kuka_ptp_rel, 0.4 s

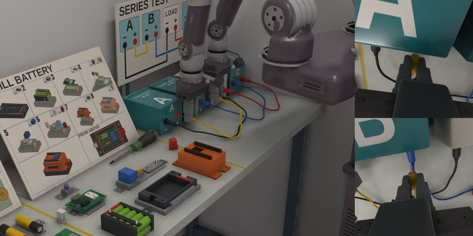R joints -35 58 9 91 0 23 22, 412 55 78, -1 -1 -100, 22 -97 0, 12. L joints -1 32 58 78 0 13 12, 394 185 46, -1 0 -100, 21 -98 0, 12. Torso joints 854. Base. Camera -736 1294 744, 67 -62 -40, -68 -74 1

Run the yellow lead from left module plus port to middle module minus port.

R: PTP_REL {A1 0.01, A2 0.05, A3 -0.02, A4 -0.06, A5 0.01, A6 0.05, A7 -0.02}
R: GRIP(0.5)
L: PTP_REL {A1 0.56, A2 0.96, A3 -1.08, A4 -1.25, A5 0.21, A6 1.43, A7 -0.28}
L: GRIP(0.4)
